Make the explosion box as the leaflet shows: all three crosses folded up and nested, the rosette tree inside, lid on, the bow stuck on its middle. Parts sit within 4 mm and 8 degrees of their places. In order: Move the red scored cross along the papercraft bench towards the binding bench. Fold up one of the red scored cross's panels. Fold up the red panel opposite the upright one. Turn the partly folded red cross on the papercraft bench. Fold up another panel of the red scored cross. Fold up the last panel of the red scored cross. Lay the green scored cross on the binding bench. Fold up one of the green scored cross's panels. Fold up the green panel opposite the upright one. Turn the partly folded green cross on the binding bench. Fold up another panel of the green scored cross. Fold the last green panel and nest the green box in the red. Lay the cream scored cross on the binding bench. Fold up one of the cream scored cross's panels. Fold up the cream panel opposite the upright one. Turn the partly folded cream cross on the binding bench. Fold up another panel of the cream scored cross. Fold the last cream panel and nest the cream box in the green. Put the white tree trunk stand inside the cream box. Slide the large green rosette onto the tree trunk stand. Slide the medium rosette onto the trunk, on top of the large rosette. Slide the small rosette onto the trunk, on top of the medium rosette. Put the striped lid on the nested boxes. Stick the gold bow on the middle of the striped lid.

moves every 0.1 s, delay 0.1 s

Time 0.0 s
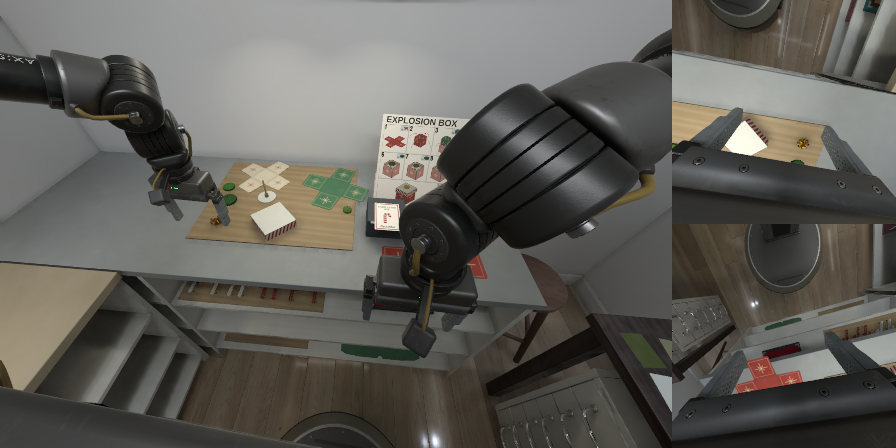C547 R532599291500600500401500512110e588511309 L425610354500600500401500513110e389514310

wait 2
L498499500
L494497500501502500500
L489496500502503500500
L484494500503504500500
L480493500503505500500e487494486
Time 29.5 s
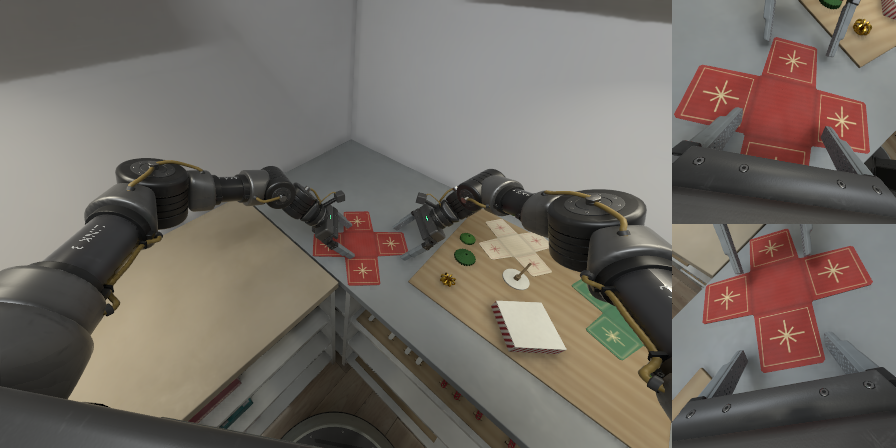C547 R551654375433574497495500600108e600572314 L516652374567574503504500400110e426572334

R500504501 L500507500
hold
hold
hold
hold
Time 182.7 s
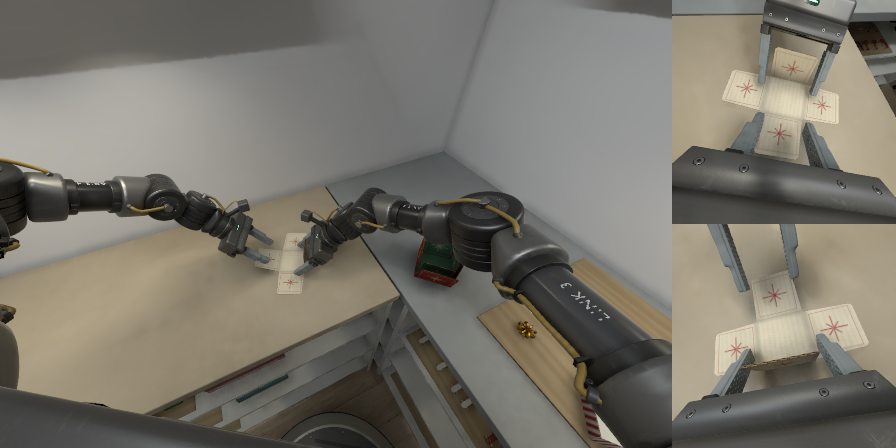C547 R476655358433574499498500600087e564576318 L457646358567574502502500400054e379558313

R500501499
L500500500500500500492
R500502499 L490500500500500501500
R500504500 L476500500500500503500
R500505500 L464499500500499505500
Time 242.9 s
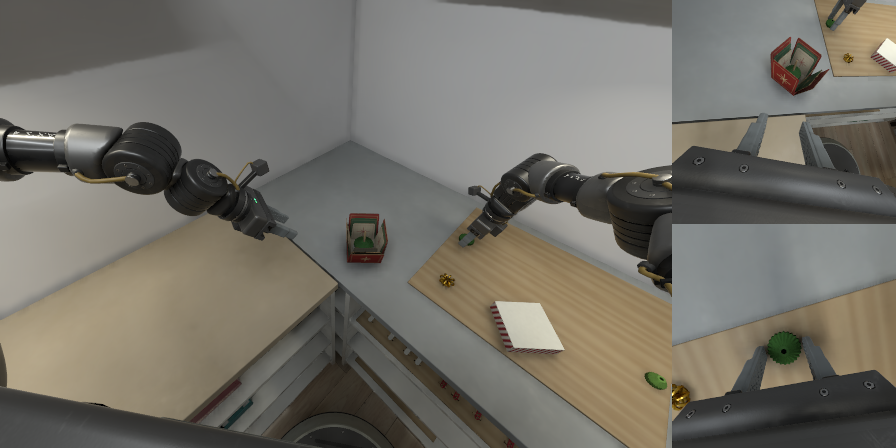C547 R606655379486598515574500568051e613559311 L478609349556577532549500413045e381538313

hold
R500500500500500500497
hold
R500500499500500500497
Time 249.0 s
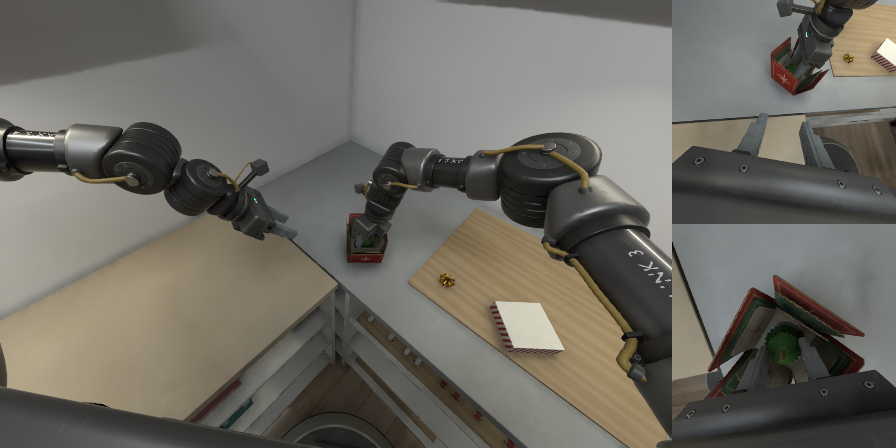C547 R525647370485598514571500571046e576554321 L478609349556577532549500413045e381538313

hold
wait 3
R501490499
R501480498
R501470499
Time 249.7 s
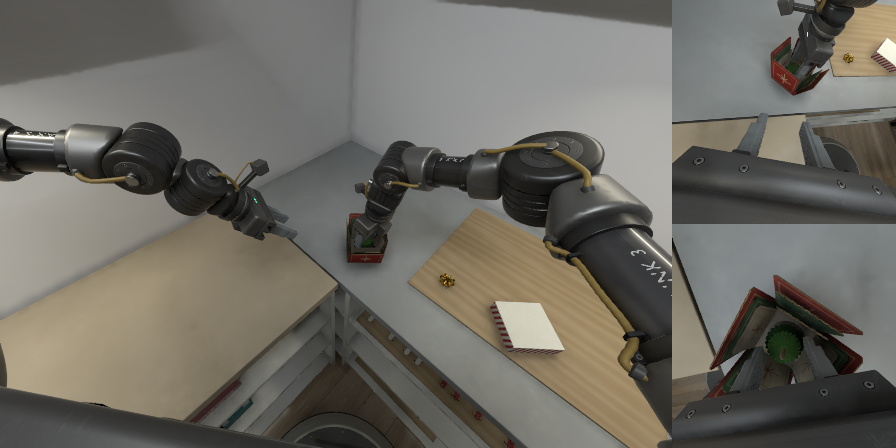C547 R525645370485598514571500571053e576554320 L478609349556577532549500413045e381538312

R500467499
R501466500
R503466498500501499500
R515466491500506500500
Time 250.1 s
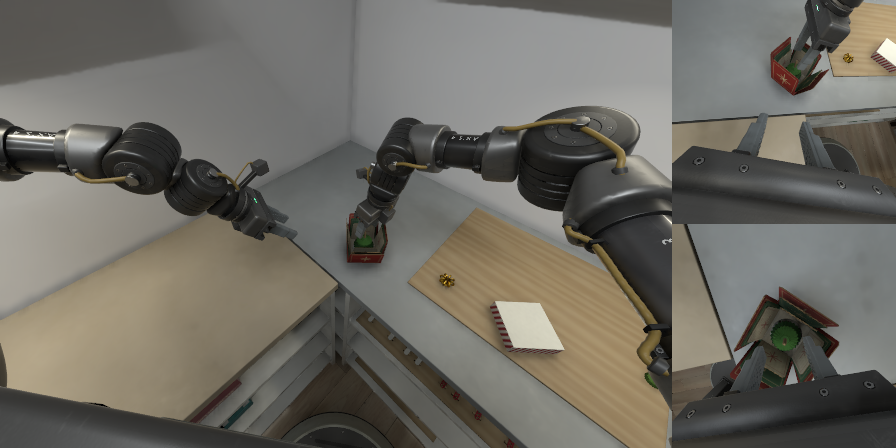C547 R525633370485598515571500571053e578545320 L478609349556577532549500413045e381538313

R530470481500513500500
R548482471500520500500
R558498464499524500500
R563508461499526500500e563502480
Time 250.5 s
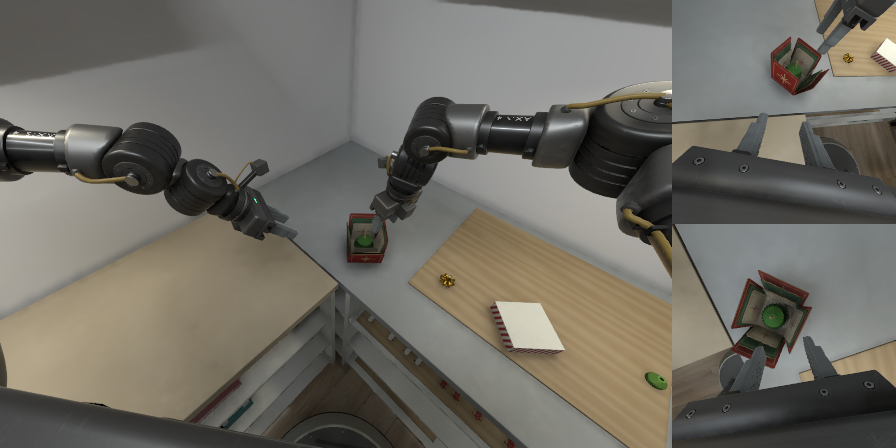C547 R538623362489598518583500556053e591538317 L478609349556577532549500413045e381538313

R563510461499526500497e559503477
R561510461500526500500e556503474
R562510461499526500500
R562510461499527500500
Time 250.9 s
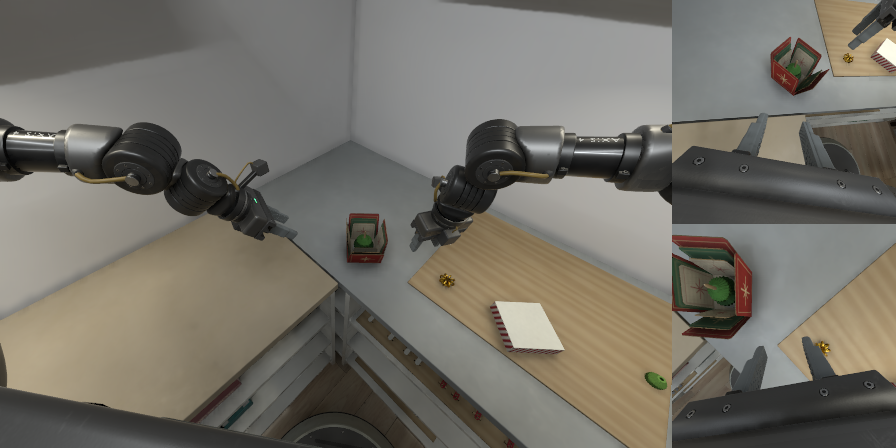C547 R562627348494598521597500525050e614539309 L478610349556577532549500413045e381538312

R563510461499527499500
R563510461499527499500
R562509462500526500500e542502460
R562509461500526500500e539494457
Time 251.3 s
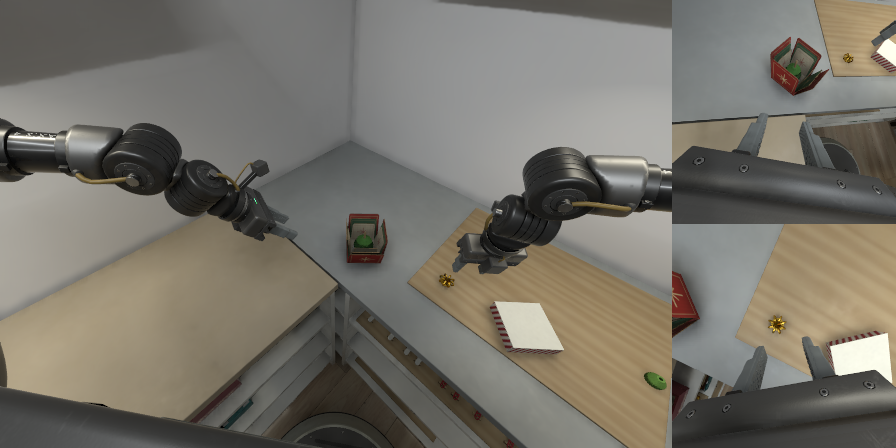C547 R586631333502598520599500489050e633542297 L478610349556577532549500413045e381538313

R562509461500526500500e537496454
R562509461499526500500e536504451
R562509461499526500500e535510447
R563509461499527499500e532511445
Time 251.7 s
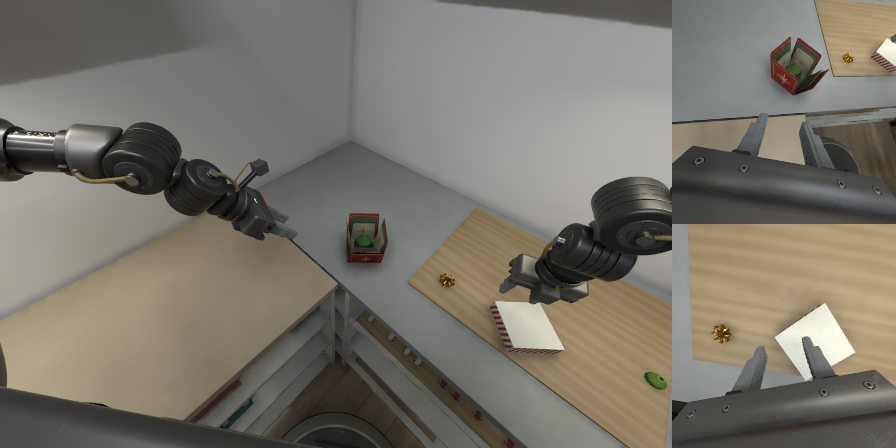C547 R610634319508598519590501456050e649542279 L478609349556577532549500413045e381538313

R563509461500527499497e528512442
R562510461500526500500e523513441
R562509461500526500500
R561509462500526500500
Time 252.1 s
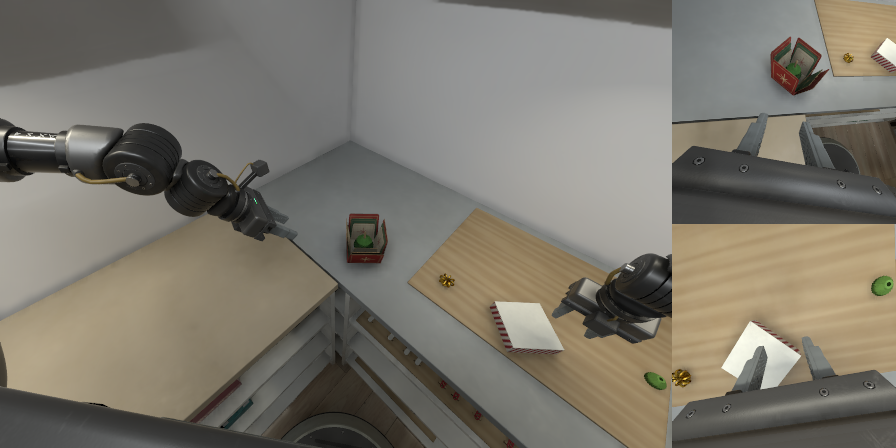C547 R634638305514598514569501428047e661546257 L478610349556577532549500413045e381538313

R562509462500527499500
R562509462500526499500
R560508463499525499500
R550507468499521500500
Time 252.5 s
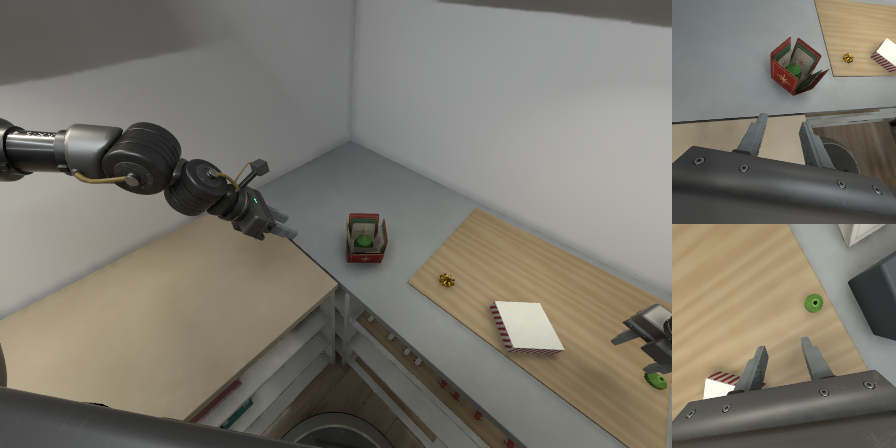C547 R658641291518598509540501408047e666552235 L478609349556577532549500413045e381538313

R537506477500516500500
R521503488500509499500
hold
R501499500
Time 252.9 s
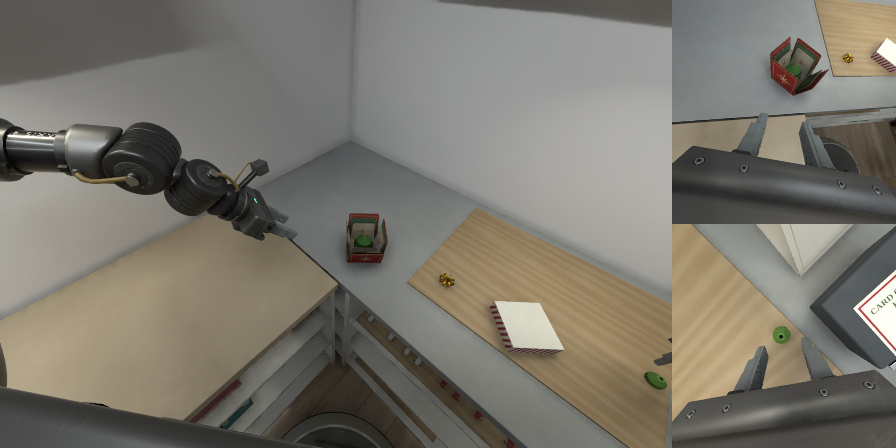C547 R671643283520598504522500402047e666555224 L478609349556577532549500413045e381538313

hold
hold
R503513503
R506525506501500500500
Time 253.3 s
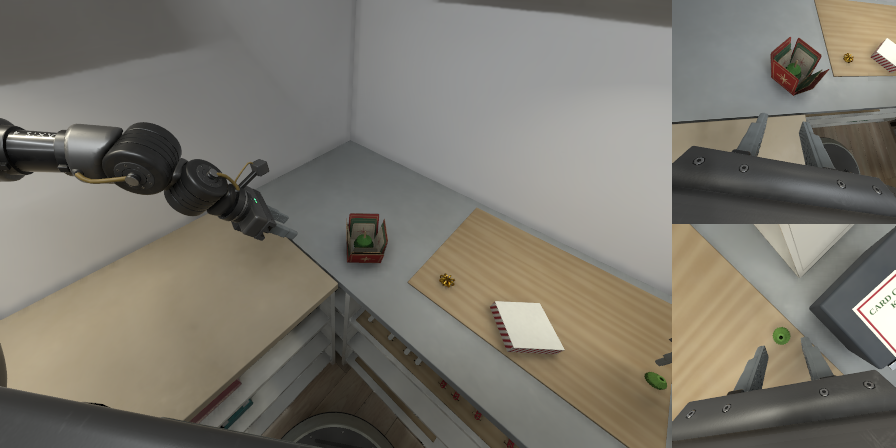C547 R672643283520598504522500402047e666555224 L478609349556577532549500413045e381538313

R505530505
R502523503
R500516501
R500510499500500500497
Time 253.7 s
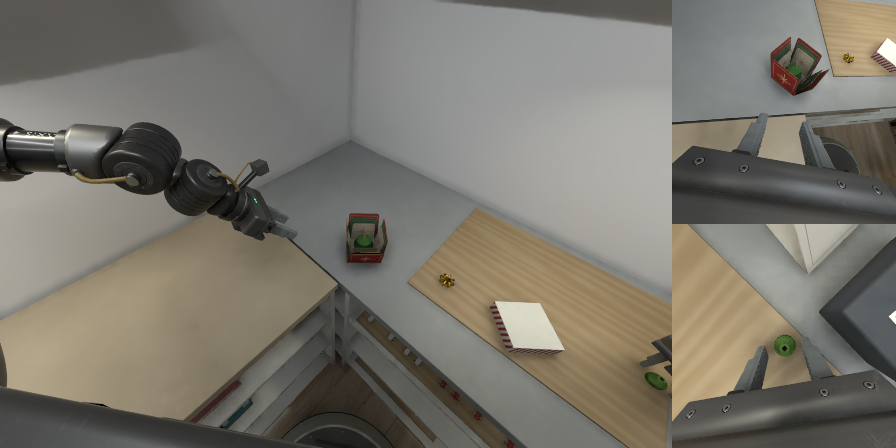C547 R673653284520598505522500402047e666556228 L478609349556577532549500413045e381538312

R500506499
hold
R500500500500500500497
R500500500500500500497
